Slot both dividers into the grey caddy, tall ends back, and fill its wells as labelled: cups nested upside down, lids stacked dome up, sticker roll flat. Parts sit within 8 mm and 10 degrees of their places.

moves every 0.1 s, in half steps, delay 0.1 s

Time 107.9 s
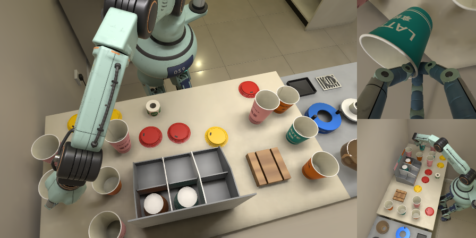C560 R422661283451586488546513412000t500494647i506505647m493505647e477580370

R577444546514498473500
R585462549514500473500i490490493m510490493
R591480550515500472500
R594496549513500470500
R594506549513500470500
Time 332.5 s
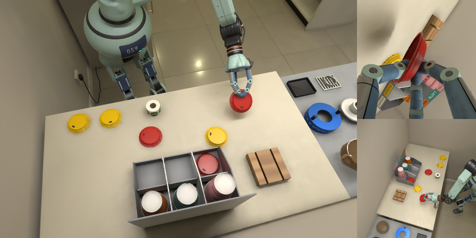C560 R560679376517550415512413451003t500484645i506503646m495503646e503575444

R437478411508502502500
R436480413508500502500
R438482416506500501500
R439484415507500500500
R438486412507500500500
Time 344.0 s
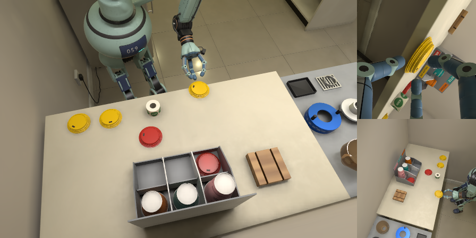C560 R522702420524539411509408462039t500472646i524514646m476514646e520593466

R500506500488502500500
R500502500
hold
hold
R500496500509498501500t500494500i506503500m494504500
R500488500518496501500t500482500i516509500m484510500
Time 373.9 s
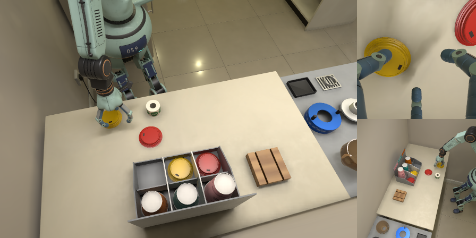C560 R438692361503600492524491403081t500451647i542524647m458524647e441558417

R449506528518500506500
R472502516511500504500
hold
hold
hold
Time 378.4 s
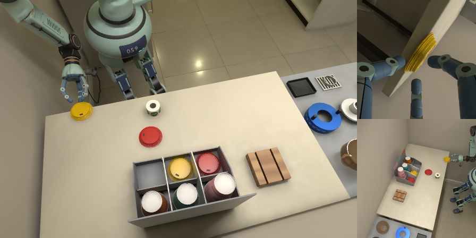C560 R394703387522536409509407465039t500472647i524514647m476514646e369598420

hold
hold
R506502482
R511502467
R512500465
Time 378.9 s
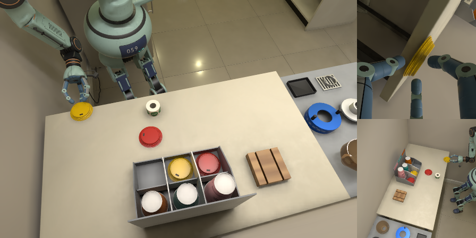C560 R396704383523534409509406467039t500472647i524514647m476514646e372599416

R507498472t500505500i496497500m504498500
R505498484
R501498494t500505500i495497500m504498500
R500496500t500505500i495498500m504498500
R499496502t500505500i495498500m504498500
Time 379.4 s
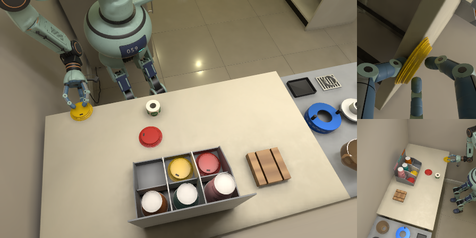C560 R396703380523534409509406467028t500478647i519511647m480511647e376598414

R500496500t500505500i495497500m504498500
R500496500t500505500i495497500m504497500
R500496500t500499500i495497500m504497500
R500496500t500499500i494496499m505497500
R500496500i494495499m505497500
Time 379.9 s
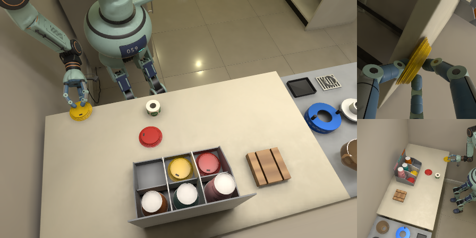C560 R396702380523534409509406467018t500481647i513508648m485509647e376597414

R500496500i494496499m505497499
Ri494496499m505496499
Ri494495499m505496499
Ri494495499m505497500
Rm505496499
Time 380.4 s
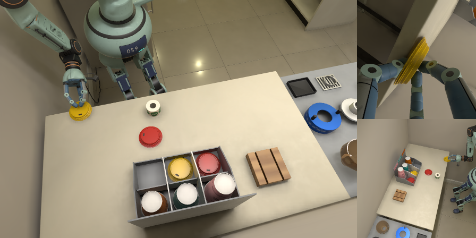C560 R396701380523534409509406467011t500479647i507506648m491506648e376596414

R501498498m506496499
R502480492t500506498i493494495m506496496
R508460484t500510496i488491492m510493493
R526452471503500502500t500513494i484490489m514492490
R544454461505500503500t500510495m513493491
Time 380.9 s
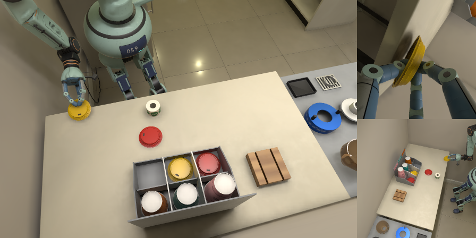C560 R399694376523535409509406466003t500484646i505502647m494503646e382587413

R565460453508500502500t500510496
R581468450510500503500
R589474448510500506500
R594476449509500505500
R593478450507502504500
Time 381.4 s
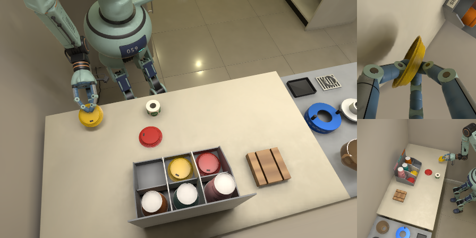C560 R420686362522543413512410459003t500484646i505502647m494502646e414572407

R593480453507502504500
R595480454507502504500
R595478454507502504500
R595478454507502504500
R596480457507502504500
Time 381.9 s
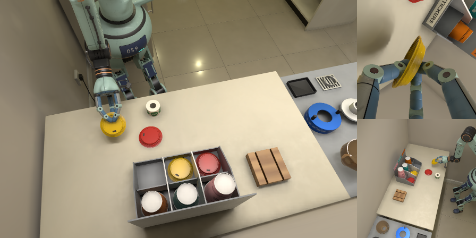C560 R446680349519549415515413453003t500484646i505502647m494502646e441563412

R598480456508504502500
R597480458506504501500
R597478458506502501500
R597478458506502501500
R597480458506502501500
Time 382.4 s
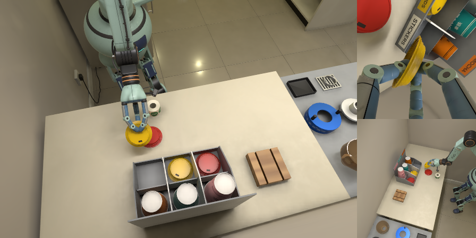C560 R473675337515555418514416447003t500484646i505502647m494502646e457559420

R597482458507502500500
R593484458508500498500
R588486457507498497500
R573490464505498499500
R552494475504498498500
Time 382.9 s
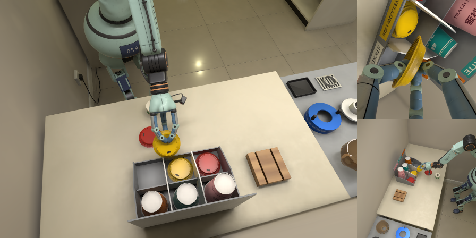C560 R497671326516560421513420442003t500484646i505502647m494502646e466562421

R527496486
hold
R500500500
hold
R501502498
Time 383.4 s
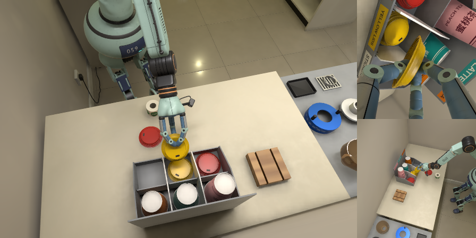C560 R500671325517560422513420441003t500484646i505502647m494502646e467563421

R506512485504500500500
R512522468508500502500
R516534458506500501500
R514540457504500500500
R510542460
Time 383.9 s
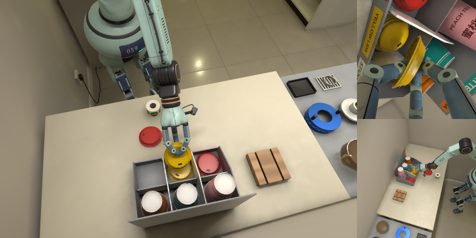C560 R503678316516564425513423438003t500484646i505502647m494502646e470571414

R508540463
R509534470
R506526478t500507497i489494493m510495494
R503512488t500502499i496498498m503498498
Rt500499500i501501500m499501500
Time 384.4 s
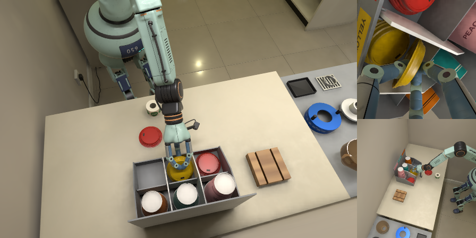C560 R505686309516564425513423437004t500483646i505503647m493503646e471580409

R500500500t500497500i503501500m497501500
Rt500495500i504502500m496502500
Rt500488500i515508500m488507500
Rt500491500m489508500
Rt500498500m491506500
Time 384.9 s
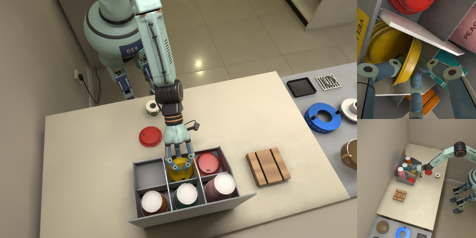C560 R505686309516564425513423438027t500473646i517509647m484509646e471580409

Rt500504500i504503499
Rt500504500
hold
hold
hold
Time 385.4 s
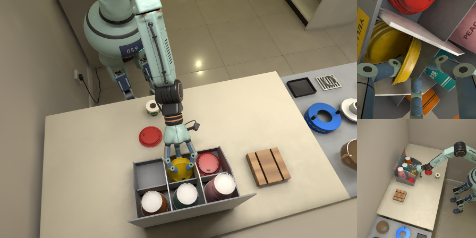C560 R505686309516564425513423438031t500476646i521512646m479512646e471580409

hold
R491508518
R485516537
R484510551
R484502554503500499500t500493500i506503500m494504500
R483494548514498499500t500481500i516509500m484510500
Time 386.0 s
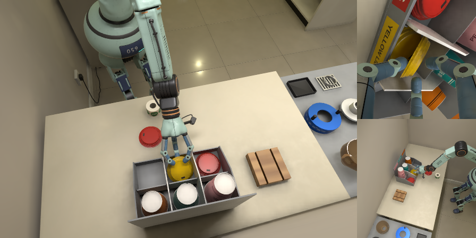C560 R502688319516564425513423437034t500475646i522512646m478512646e471576411

R480490542525494501500t500477500i520512500m480512500
R472490539533494503500
R465494540537494504500i509505500
R461502537540496503500
R455508532539496505500
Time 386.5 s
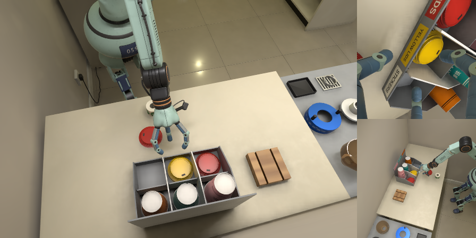C560 R494687331518583448518445419079t500452646i541524646m459524646e464567415

R452512530539496505500
R451514527540498507500
R453514528538498511500
R456512527537498513500
R459512526535498516500
